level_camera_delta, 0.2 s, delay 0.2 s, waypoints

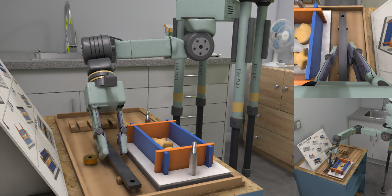R -68 252 620, 22 81 -54, -93 0 -37, 31. Base. Camera 1095, 0 22 98, 100 -2 0

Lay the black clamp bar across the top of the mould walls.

R500508500499499500482 B500500500
